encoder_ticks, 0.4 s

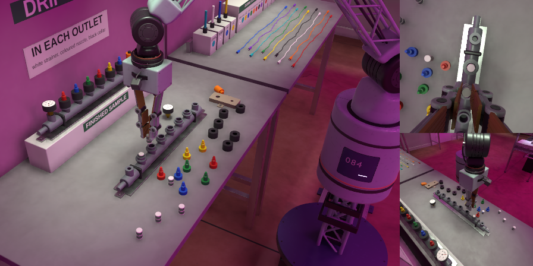R joints 50 38 99 1 42 -51, 544 -608 142, 2 0 -100, 0 -100 0, 17. Torso joints 132. Base. Camera 1437 -3 919, -73 -35 -59, -46 89 4
2618,2483,3169,2063,2531,1465,17,132,0,0,2048

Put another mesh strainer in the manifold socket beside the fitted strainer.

2630,2484,3180,2051,2528,1463,14,132,0,0,2048
